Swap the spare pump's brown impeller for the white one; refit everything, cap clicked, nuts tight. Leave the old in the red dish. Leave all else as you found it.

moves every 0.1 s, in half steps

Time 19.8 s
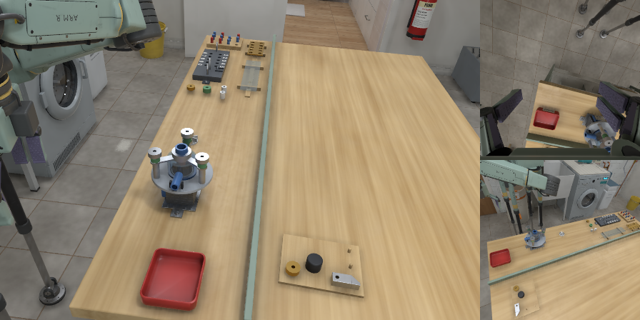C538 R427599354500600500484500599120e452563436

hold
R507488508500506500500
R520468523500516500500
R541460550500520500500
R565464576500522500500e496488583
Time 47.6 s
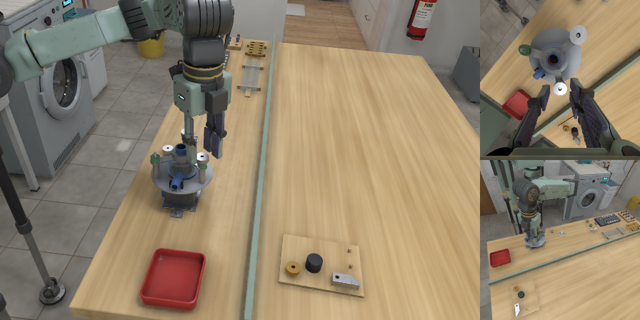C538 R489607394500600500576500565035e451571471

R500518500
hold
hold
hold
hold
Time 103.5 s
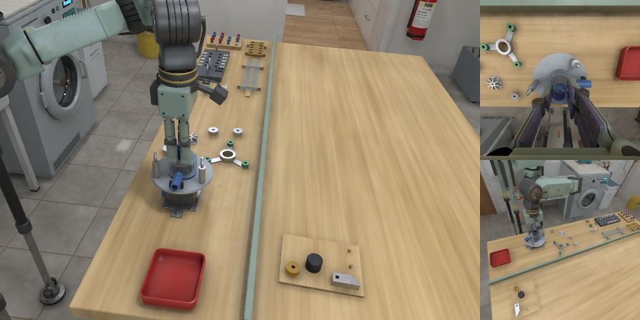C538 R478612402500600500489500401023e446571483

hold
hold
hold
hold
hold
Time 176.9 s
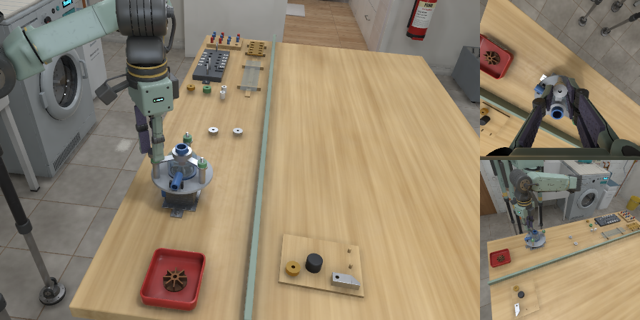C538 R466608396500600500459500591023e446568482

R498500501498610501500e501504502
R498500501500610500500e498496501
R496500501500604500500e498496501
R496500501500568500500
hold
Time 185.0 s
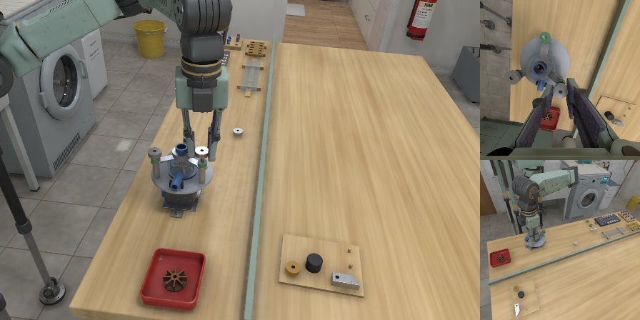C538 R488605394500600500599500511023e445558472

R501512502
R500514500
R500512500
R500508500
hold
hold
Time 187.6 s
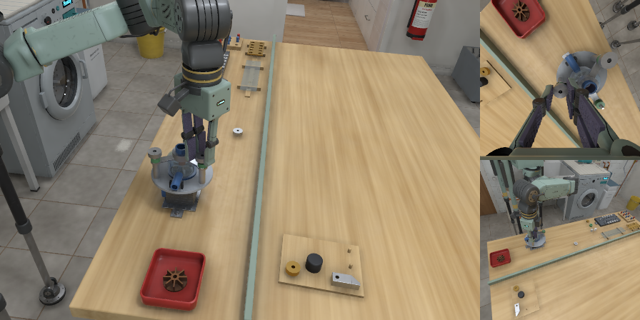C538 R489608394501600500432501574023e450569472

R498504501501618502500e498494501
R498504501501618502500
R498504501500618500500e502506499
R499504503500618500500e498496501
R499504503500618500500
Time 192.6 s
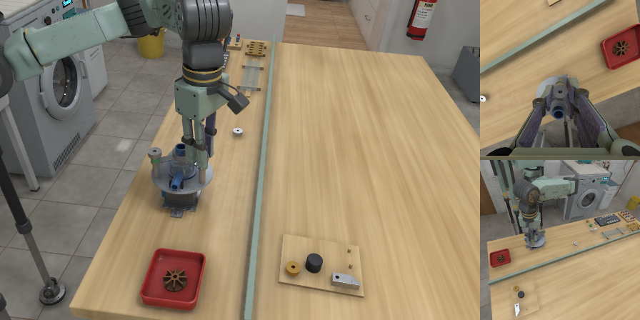C538 R489608394500600500437500422023e450569472

R497500499500618500500e498496501
R498500501500618500500e498494501
R498500501500618500500
R498500501500618500500e498496501
R498500501500616500500
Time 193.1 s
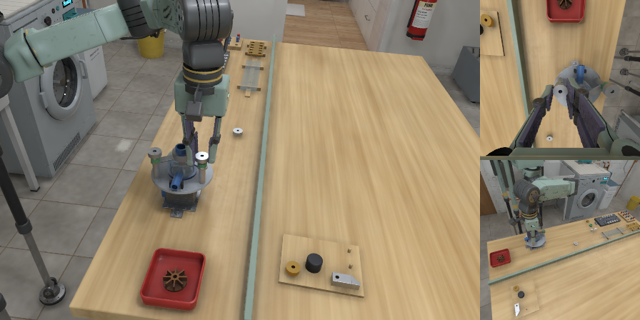C538 R489608394500600500402500521023e450569472

R498500501500618500500e502504499
R498500501500618500500e496488501
R498500501500620500500
R498500501500616500500
R498500501500616500500e497496503
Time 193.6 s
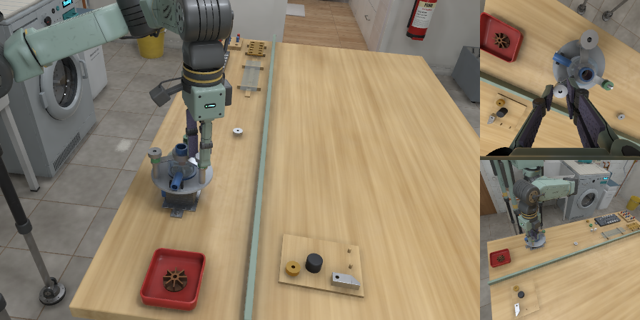C538 R489608394500600500475500597023e450570472

R498500501500618500500
R498500501500618500500
R498500501500616500500
R498500501500610500500
R498500501500570500500
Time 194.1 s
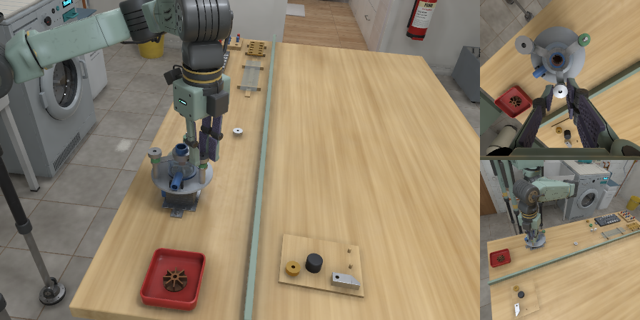C538 R489608394500600500574500568023e451573472

R500500500500524500500
hold
hold
R500500500500500500510
R500500500500500500509
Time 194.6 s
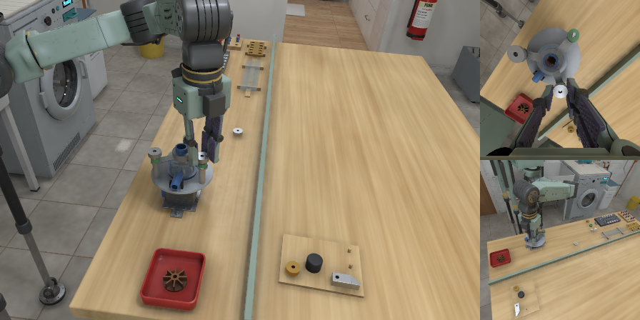C538 R488608394500600500581500559024e451574472

hold
hold
R500500500500492500500
R500500500500450500500
R501500502500406500500e491474505
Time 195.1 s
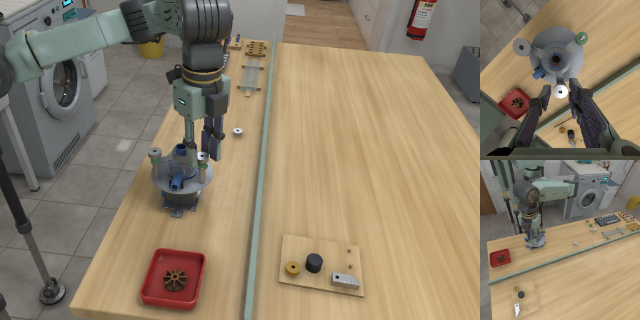C538 R488608394500600500563500578032e451573472

R501500502500384500500
R498500501500384500500
R500500500500380500500
R500500500500384500500
R500500500500384500500
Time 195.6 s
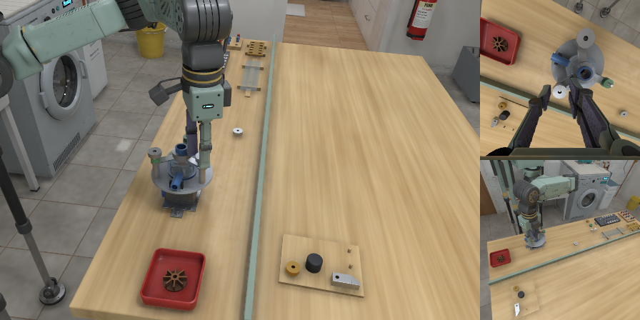C538 R488608394500600500460500592032e448565473

R500500500500382500500
R500500500500380500500
R500498500500384500500e494486500
R500498500500384500500e498496501
R500500500500382500500e498496501
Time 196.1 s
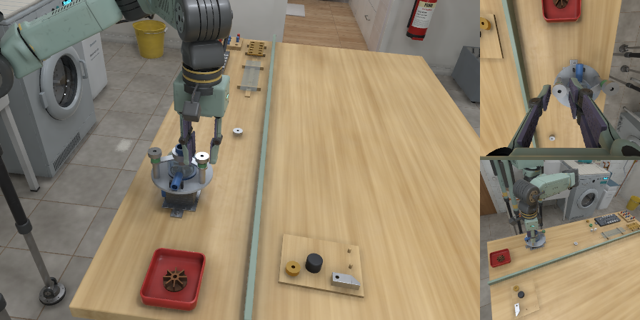C538 R488608394500600500400500505032e446560473

R500500500500384500500e501502502
R500500500500382500500
R500500500500384500500e502504499
R500500500500380500500
R500502500500382500500e502504499
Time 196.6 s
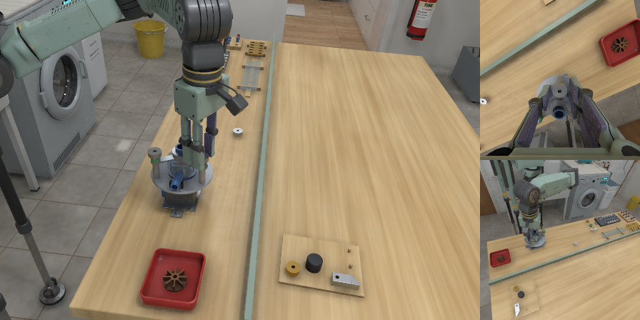C538 R489608394500600500451500413032e446560473

R500500500502382499500e502502499
R500500500500380500500e502502499
R500500500500384500500e500500500
R500500500500382500500e497496499
R500500500500384500500e502502499
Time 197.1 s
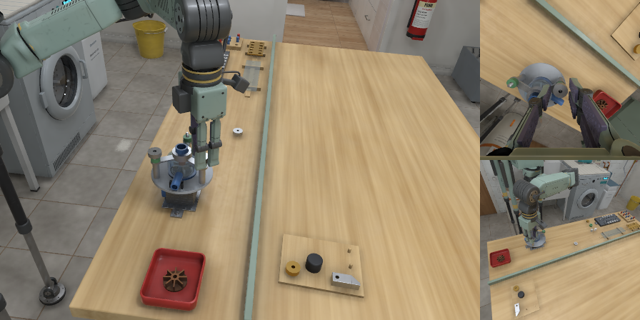C538 R488608394500600500557500418032e446560473

R500500500500384500500
R500500500500384500500e502502499
R500498500500384500500e502504499
R500502500500388500468
R500500500500432500500
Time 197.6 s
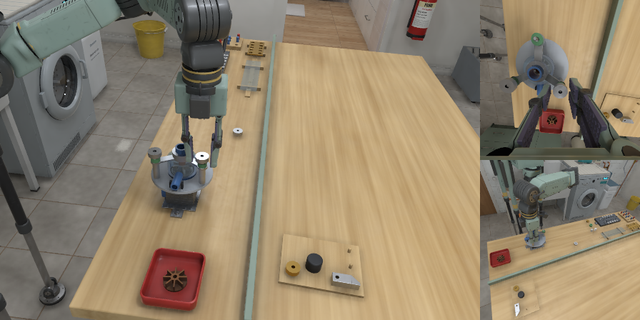C538 R488608394500600500600500507031e445559473

R500500500500474500500
hold
R500500500500508500500
R500500500500550500500
R500500500500594500500
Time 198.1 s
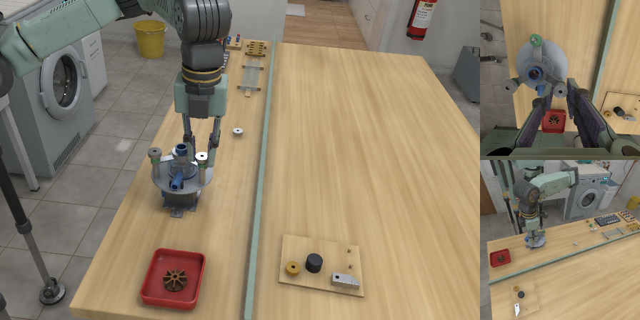C538 R488608394500600500599500487023e445559473

R500500500500614500500
R500500500500620500500
R500500500500618500500e515536499
R499500498500618500500
R499500498500618500500
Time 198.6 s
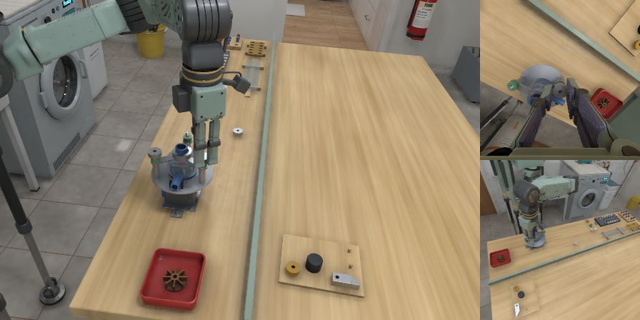C538 R489608394500600500533500406023e449567473

R499500498500620500500
R497500499500620500500e500500500
R497500499500616500500
R497500499500620500500e502506499
R497500499501616502500e497492499
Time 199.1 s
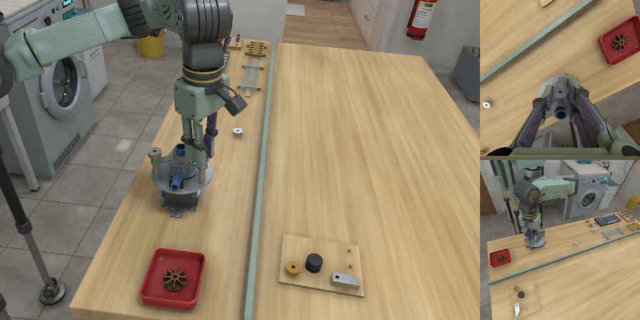C538 R489608394500600500430500429023e450570473

R497500499500618500500
R497500499500618500500
R497500499500618500500e498496501
R496500501500620500500
R496500501500618500500e502502499
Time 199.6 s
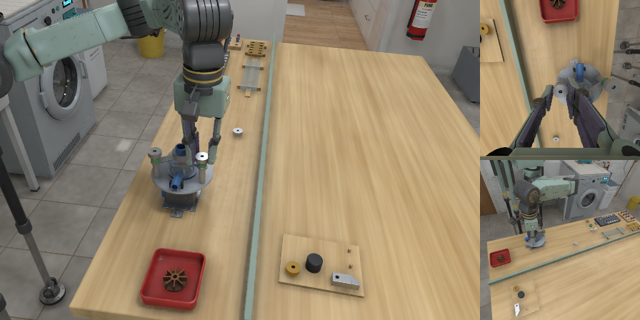C538 R489608394500600499405500532023e450570473

R496500501502620499500e496490501
R496500501502616499500
R498500501500618500500e501506502
R498500501501618502500e496492501
R498500501500618500500
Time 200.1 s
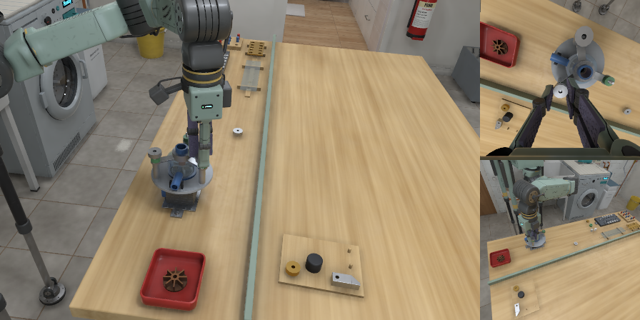C538 R489608394500600500485500599023e450569472

R499500503500618500500e504508499
R499500503500620500500e498494501
R499500503500618500500
R499500503500610500500
R500500500500568500500
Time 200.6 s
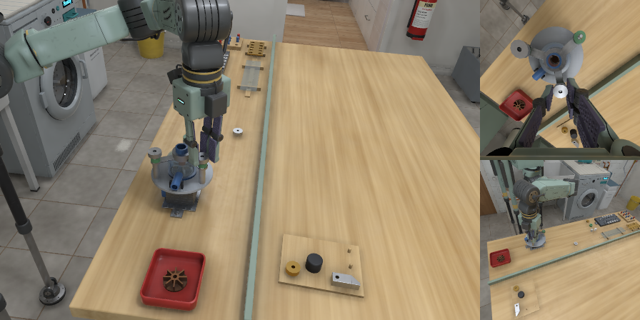C538 R488608394500600500578500563023e450571472

hold
R500500500500504500500
hold
hold
R500500500500500500510
